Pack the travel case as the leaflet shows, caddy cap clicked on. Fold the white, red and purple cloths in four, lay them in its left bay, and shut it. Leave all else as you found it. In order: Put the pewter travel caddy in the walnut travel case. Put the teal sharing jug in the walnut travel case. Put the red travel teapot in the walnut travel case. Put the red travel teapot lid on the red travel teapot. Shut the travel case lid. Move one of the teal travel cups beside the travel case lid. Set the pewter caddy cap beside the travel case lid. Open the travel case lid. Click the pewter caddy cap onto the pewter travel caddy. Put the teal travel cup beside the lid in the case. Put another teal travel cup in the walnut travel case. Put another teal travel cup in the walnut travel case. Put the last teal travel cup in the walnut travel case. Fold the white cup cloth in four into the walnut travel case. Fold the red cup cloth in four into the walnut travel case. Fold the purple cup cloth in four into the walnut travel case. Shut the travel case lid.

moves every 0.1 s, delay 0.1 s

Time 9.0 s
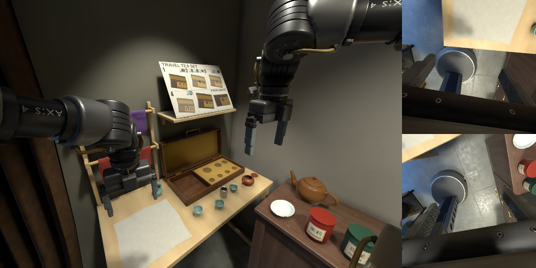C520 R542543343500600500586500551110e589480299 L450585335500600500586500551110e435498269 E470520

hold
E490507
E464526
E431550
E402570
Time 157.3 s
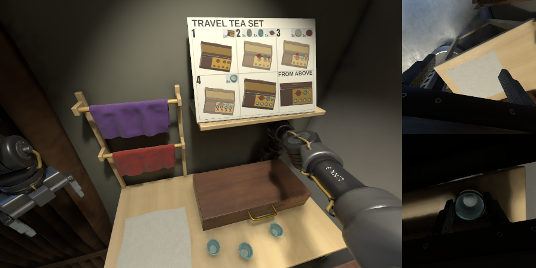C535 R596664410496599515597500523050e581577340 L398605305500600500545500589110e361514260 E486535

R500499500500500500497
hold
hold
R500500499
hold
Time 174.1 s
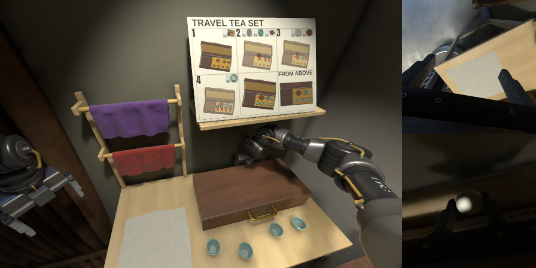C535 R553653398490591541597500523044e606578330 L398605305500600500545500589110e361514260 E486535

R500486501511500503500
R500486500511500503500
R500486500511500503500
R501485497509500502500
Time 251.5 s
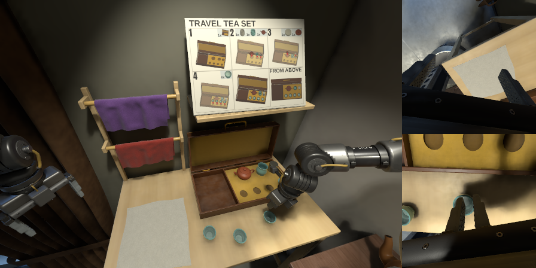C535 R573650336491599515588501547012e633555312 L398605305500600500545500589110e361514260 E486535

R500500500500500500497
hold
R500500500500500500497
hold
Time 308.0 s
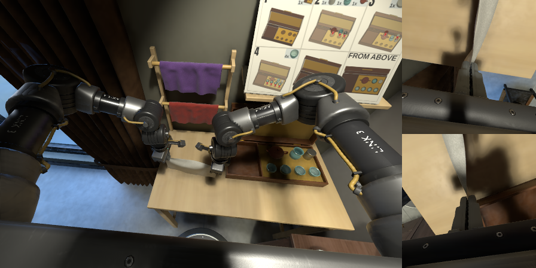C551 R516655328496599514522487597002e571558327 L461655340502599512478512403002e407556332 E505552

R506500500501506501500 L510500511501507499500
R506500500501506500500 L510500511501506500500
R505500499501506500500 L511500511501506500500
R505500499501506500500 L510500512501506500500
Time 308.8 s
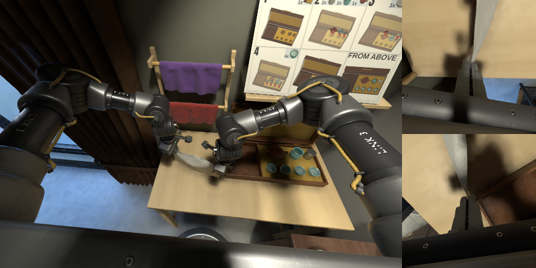C551 R520656328498599517539485591002e574559326 L469656350506599513461515409002e412556334 E505552

R506500500501506500500 L511500512501506500500
R506500500501506500500 L511500512501506500500
R505501499501506500500 L509501510500506500500
R501505495 L503504502500504499500
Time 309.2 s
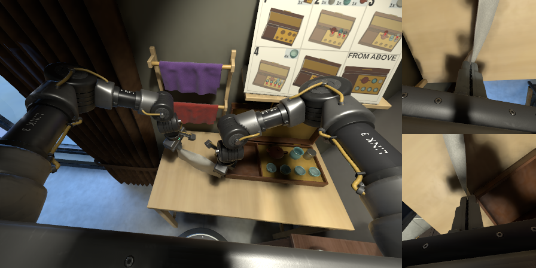C551 R522656328498598519547484587002e576559326 L473656355507599514453516413002e417556335 E505552

R496508491501502500500e491506500 L496508494
R493510489e489508500 L492511489
R493511488e489508500 L492511488501500500500
R493511488501500500500e488511499 L493511488
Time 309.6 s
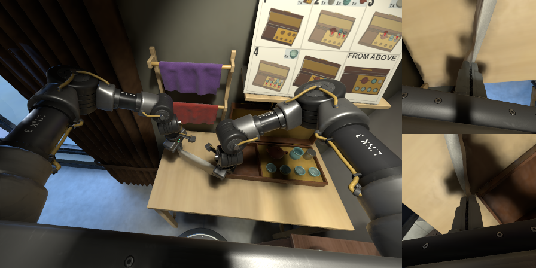C551 R522659325499598520550483585002e573562326 L473659354508599514450516415002e416558334 E505552

R494510489e490511499 L494510489501500500500
R494511488e489510499 L494511489501500499500
R494511489501500500500e488511498 L494511488
R493511489 L493511488
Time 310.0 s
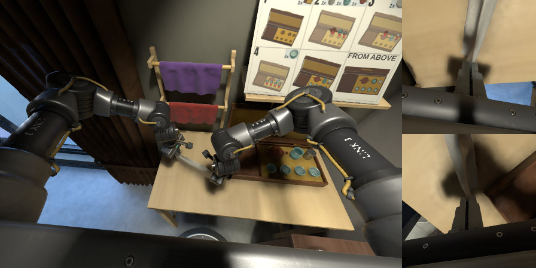C551 R519663320499598521550482585002e569566325 L470663349509598515450517415002e412561333 E505552

R493511488 L493511489
R493511488501500500500 L493511488501500500500
R494510489 L493511489
R494510489 L493510489e494507497
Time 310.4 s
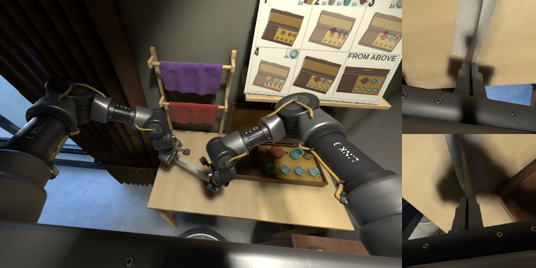C551 R516668315499598522550481585002e565571325 L467668344509598516450518415002e410565332 E505552

R494510489501500500500 L493511489500500499500e494506497
R493511488 L494511489501500499500
R493511489501499500500 L493511488
R494511488 L494510488
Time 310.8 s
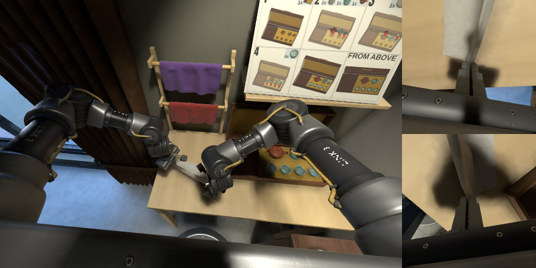C551 R513672311499597523550480584002e560576323 L465672340510598517451519415002e407568331 E505552

R494510489501500500500 L494510489
R493510489 L493510489501500499500
R493511489501500500500 L493511489
R493511489 L493511488
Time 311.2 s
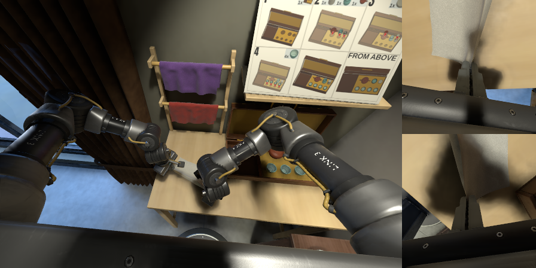C551 R511676306499597524550480584002e555581321 L462676335510598518451520415002e404572329 E505552

R494511488501500499500 L494511489501500500500
R494510489 L493511489
R494511488501500500500 L493511489
R493511489 L494510489501500499500
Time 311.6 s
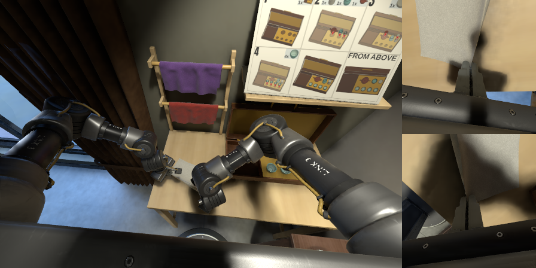C551 R508681302500597525549478584002e550586318 L459681331510598519451521416002e401576326 E505552

R493510489501500500500e488509493 L494510489
R496506493e491504496 L496506493
hold
hold
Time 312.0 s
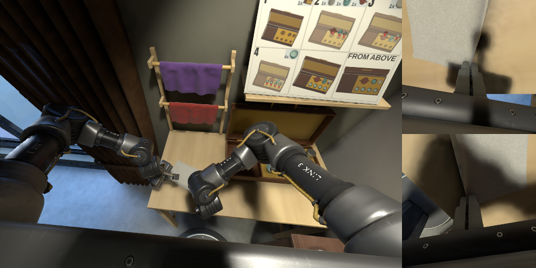C551 R506685298500596527549477584002e546590316 L457685327511597519451522416002e399580324 E505552

hold
hold
hold
R500499500500500500524 L500500500500500500524
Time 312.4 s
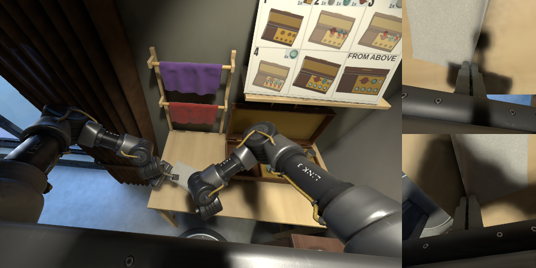C551 R506685298499596527549477584002e546590316 L457685327511597519451522416002e398580324 E505552

L500500500
hold
hold
hold
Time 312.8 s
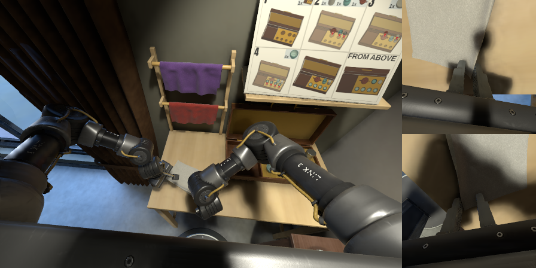C551 R506685298499596527549477584026e546590316 L457685327511597519451522416022e399580324 E505552

hold
hold
hold
R499493499500500500514 L499492498500500500514
R499485497499500501500 L498485497499500501500
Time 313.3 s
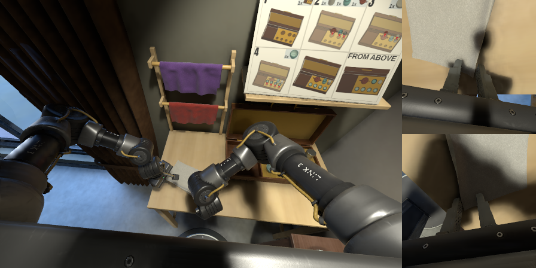C551 R506685298500596526549477584026e546590316 L457685327511597519451522416026e399580324 E505552

R498481496 L498481497
R499482499499499501500 L499482496499499501500e502485506
R501486512498493501500 L504485496497493500500
R504491526496486501500 L508490494495487500500
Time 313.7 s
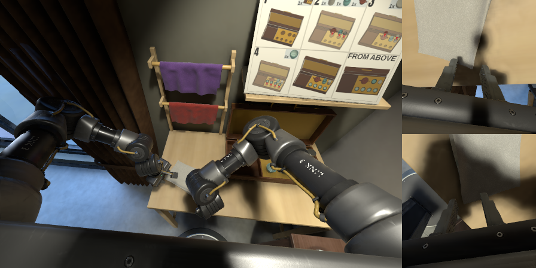C551 R505678297498597525548479585040e546586318 L456678325510598518452521415040e398575325 E505552

R504493531496482502500 L511494492494483499500
R502494529496481502500e534482510 L511494491495482499500
R499494525496482502500e525483507 L510494489495482499500
R496493523496482501500 L509494488496482499500
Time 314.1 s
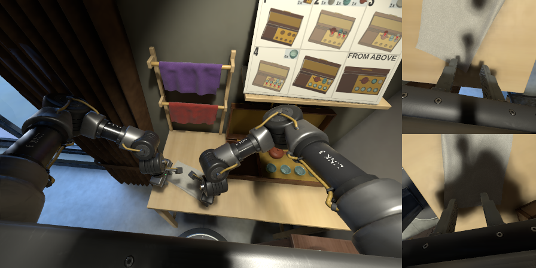C551 R506675309491598518526485595040e558579322 L460675322508599513474515405040e402573327 E505552

R495494521497482501500 L510495490496482498500
R496495520497481501500 L511495492496482498500
R496495519497481501500 L512495493496482498500
R495495517497482500500 L512495493497482498500e513498504
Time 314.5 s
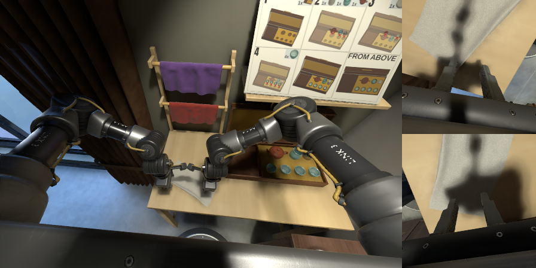C551 R505673318486599510501490599040e565573324 L465672318508599509499509400040e407574329 E505552

R494495515497482500500 L511496493497482498500e510500503
R494495514497482500500 L511496494498482498500e509501503
R494496513497481500500 L511496494498482498500e509503502
R493497513498481499500 L511497495498482498500e509502502
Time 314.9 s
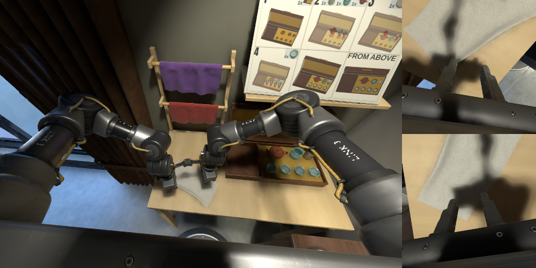C551 R502671324485599502475495597040e565569325 L469671315509599508525505403040e411574330 E505552

R494497512499482499500 L511497496498482498500
R494497510499482499500 L510497496499482498500
R494498509499482499500 L510497496500482498500
R493498508499482499500 L510498496500482498500
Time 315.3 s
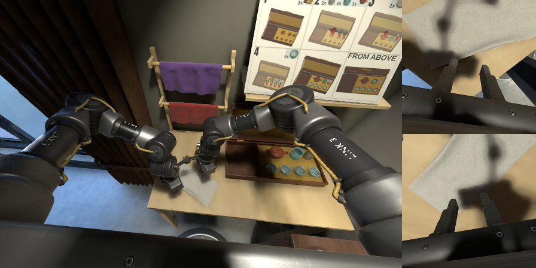C551 R499670328487599496450497587040e559565326 L473669314509599508549502413040e415575331 E505552

R493498507499482500500 L509498496499482499500
R494498506499482500500 L509498497499482499500
R494499506499482499500 L509499497500482499500
R493499506500482499500e483500498 L509499496500482499500
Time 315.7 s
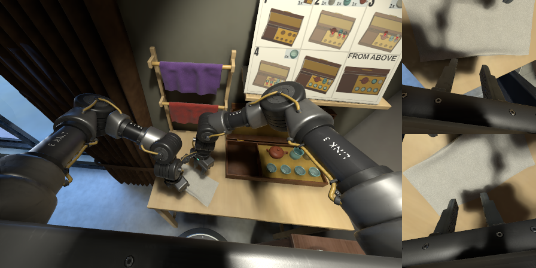C551 R497669331489599491430499571040e553563325 L477669312509599510570500429040e420576331 E505552

R493499505500482500500e486501498 L507499496500482499500
R494499504500483500500e487503498 L507499496500483500500
R496499503500489500500 L504500497500489500500
R498500501
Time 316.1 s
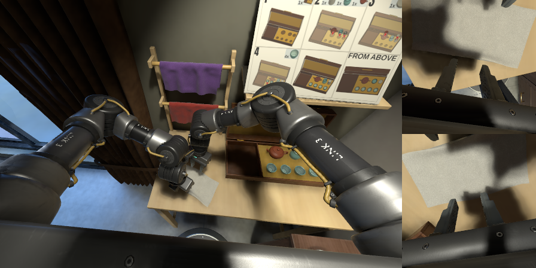C551 R494668333492599488414500552040e547563324 L480668311507599512585500448040e426578332 E505552

L500500500
hold
hold
R501510502501500500510e498512499 L501510503500500501510
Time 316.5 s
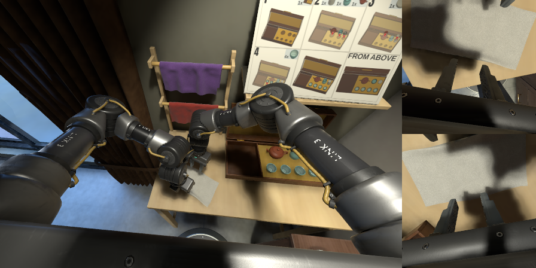C551 R494669333492599488414499550040e546563324 L480669311507599512586500449040e427578332 E505552

R501521505e496523496 L502521506499499501500
R501527506501499499500e493527493 L503527508
R500526507e492525492 L503526508
R499521504e493521493 L502521505
